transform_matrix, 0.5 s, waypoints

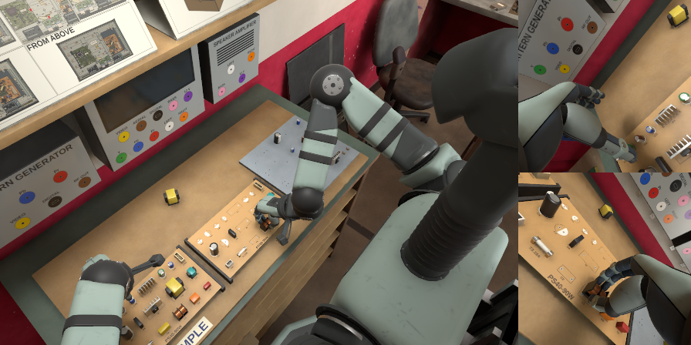R 393 -69 62, 3 1 -100, 100 1 3, 16, tips 12 26 104, 19 54 105, 5 54 104, -8 36 46. L 508 302 156, 0 0 -100, -100 0 0, 81, tips 13 10 103, 18 -89 104, 3 -89 105, -11 -90 102. Base. Camera 93 338 904, 40 -49 -78, -75 -66 3
right matrix: -0.010 1.000 0.025 0.393 1.000 0.010 0.010 -0.069 0.009 0.026 -1.000 0.062; gripper: 0.016; thumb: 0.012 0.026 0.104; index: 0.019 0.054 0.105; middle: 0.005 0.054 0.104; ring: -0.008 0.036 0.046
left matrix: 0.001 -1.000 -0.001 0.508 -1.000 -0.001 0.000 0.302 0.000 0.001 -1.000 0.156; gripper: 0.081; thumb: 0.013 0.010 0.103; index: 0.018 -0.089 0.104; middle: 0.003 -0.089 0.105; ring: -0.011 -0.090 0.102
base: 0.000 0.000 0.000

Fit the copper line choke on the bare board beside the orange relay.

right matrix: -0.010 1.000 0.026 0.394 1.000 0.010 0.009 -0.070 0.008 0.026 -1.000 0.057; gripper: 0.001; thumb: 0.013 0.035 0.101; index: 0.019 0.048 0.103; middle: 0.005 0.050 0.103
left matrix: 0.000 -1.000 -0.001 0.508 -1.000 0.000 0.002 0.302 -0.002 0.001 -1.000 0.156
